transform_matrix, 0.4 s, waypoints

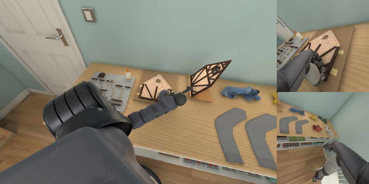R 324 -487 409, 0 0 -100, 100 0 0, 96, tips 15 -12 123, 21 106 124, 4 106 125, -13 107 122, -28 104 102. L 521 332 12, 23 4 -97, -4 -100 -5, 0, tips 18 -36 106, 19 -56 108, 6 -44 68, -10 -41 61, -21 -40 55. Base. Head 55 50. Camera 94 62 652, 37 53 -77, 82 -58 0
right matrix: 0.000 1.000 0.000 0.324 1.000 0.000 0.000 -0.487 0.000 0.000 -1.000 0.409; gripper: 0.096; thumb: 0.015 -0.012 0.123; index: 0.021 0.106 0.124; middle: 0.004 0.106 0.125; ring: -0.013 0.107 0.122; little: -0.028 0.104 0.102
left matrix: 0.973 -0.037 0.228 0.521 -0.047 -0.998 0.040 0.332 0.226 -0.050 -0.973 0.012; gripper: 0.000; thumb: 0.018 -0.036 0.106; index: 0.019 -0.056 0.108; middle: 0.006 -0.044 0.068; ring: -0.010 -0.041 0.061; little: -0.021 -0.040 0.055
base: 0.000 0.000 0.000
head: 0.956 0.874

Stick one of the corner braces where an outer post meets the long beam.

left matrix: 0.974 -0.037 0.225 0.520 -0.047 -0.998 0.040 0.332 0.224 -0.049 -0.973 0.010; gripper: 0.004; thumb: 0.018 -0.032 0.106; index: 0.019 -0.060 0.108
head: 0.955 0.873
